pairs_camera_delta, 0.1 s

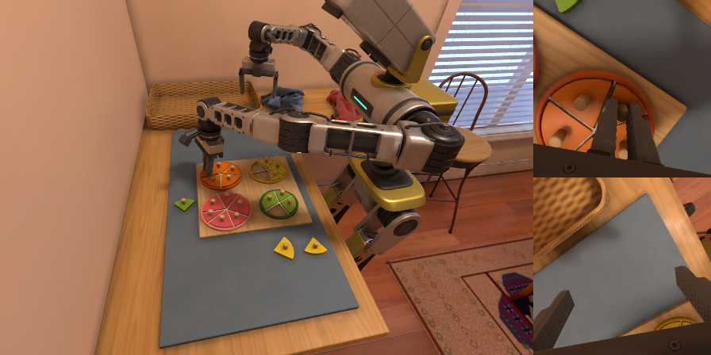R -32 -319 1078, -5 75 66, 99 14 -9, 110. L -191 -29 937, -15 79 60, -53 -57 62, 11. Base. Camera 1497, 4 -75 -66

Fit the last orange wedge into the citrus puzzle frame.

R: position x=+0 y=+0 z=+0 | L: position x=+0 y=+4 z=+3 grip=-11 | base forward=+0 left=+0 turn_left=+0.0
